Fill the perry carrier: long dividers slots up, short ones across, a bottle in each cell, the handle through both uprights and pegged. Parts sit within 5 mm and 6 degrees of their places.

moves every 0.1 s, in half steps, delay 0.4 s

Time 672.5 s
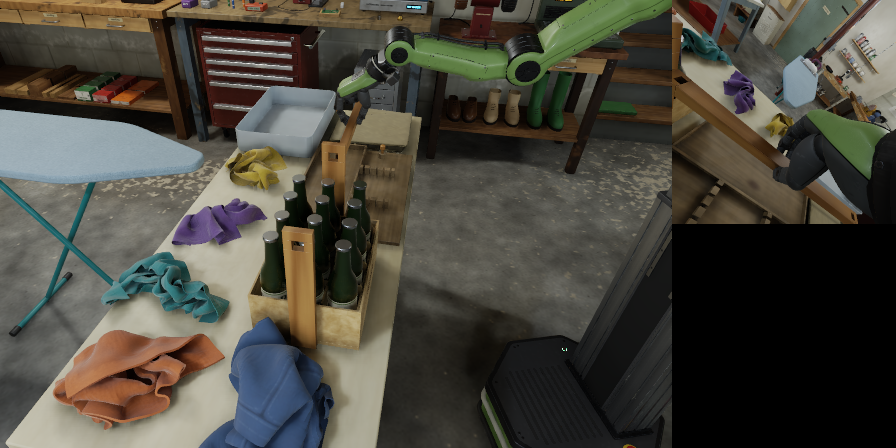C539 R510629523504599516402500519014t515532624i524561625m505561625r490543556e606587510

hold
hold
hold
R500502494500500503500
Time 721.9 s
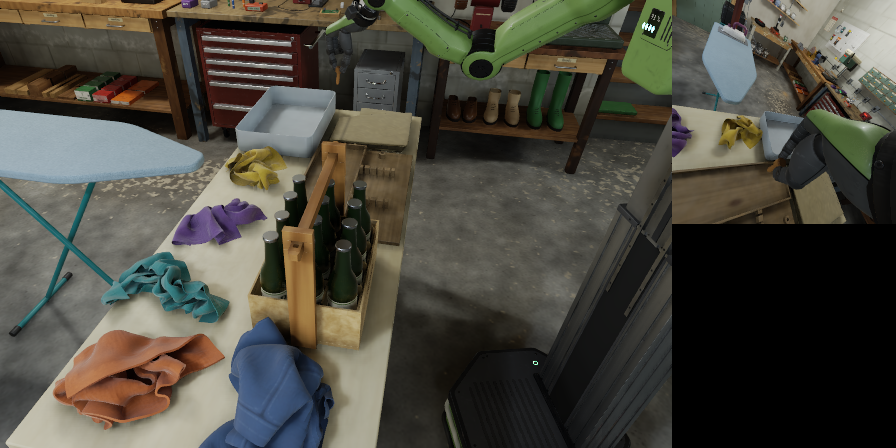C539 R500600535499600503431497573004t515532624i516558626m506545563r489543556e584587517

B500500573
B500500577
R500500497 B500500581
B500500583
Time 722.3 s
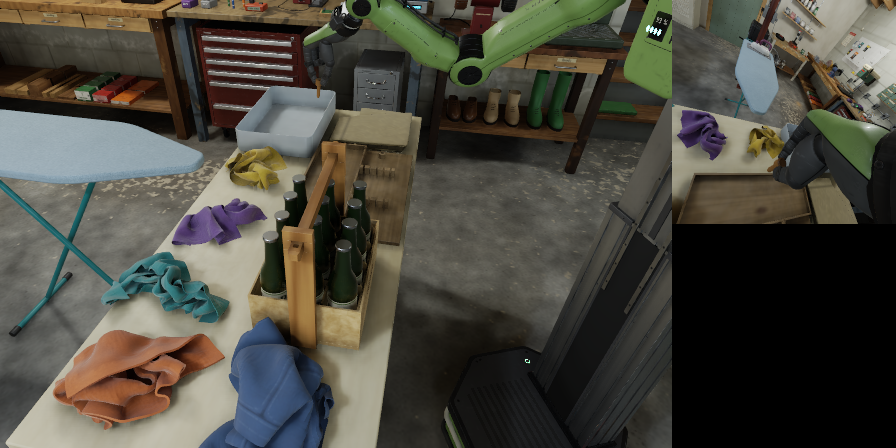C539 R488600510498600502421497562004t515532624i516558626m506545563r489543556e573587505

B500500584
B500500584
B500500582
B500500579
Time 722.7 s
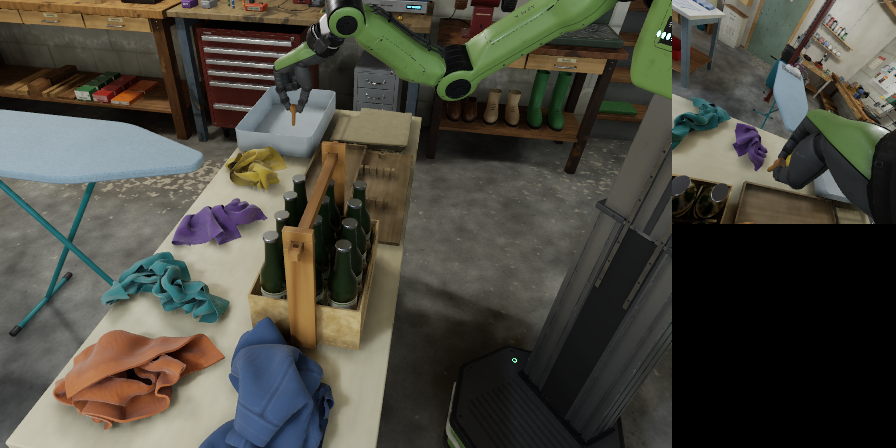C539 R476600471498600502410497543004t515532624i516558626m506545563r489543556e560587485

B500500576
B500500571
B500500564
B500500556
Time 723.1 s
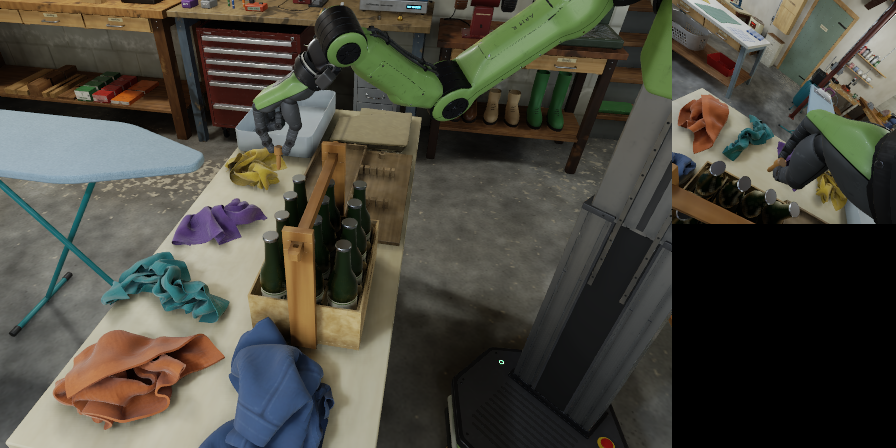C539 R474600426498600501402497520004t515532624i516558626m506545563r489543556e552587460

B500500548
R499500501 B500500539
B500500530
R500500503 B500500520
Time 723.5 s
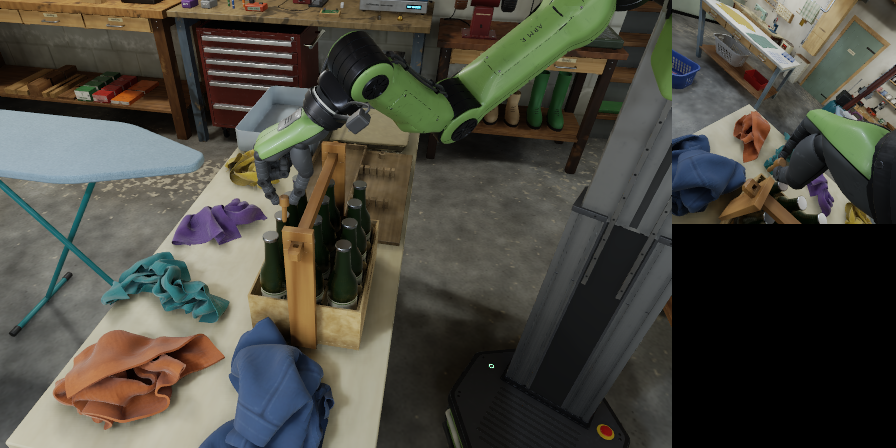C539 R481600388497600501400497499004t515532624i516558626m506545563r489543556e550587437

B500500510
R500498503
hold
hold
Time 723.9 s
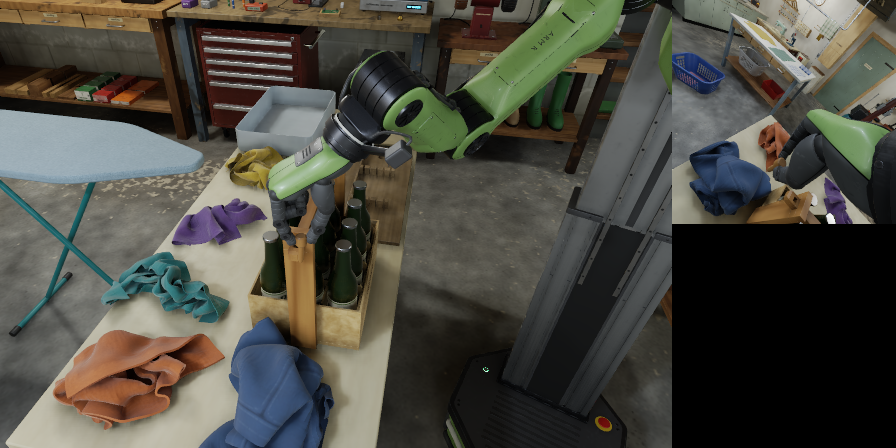C539 R488600367497600500401497487004t515532624i516558626m506545563r489543556e551587424

hold
hold
R498506511500506500500
R494512527501512499500
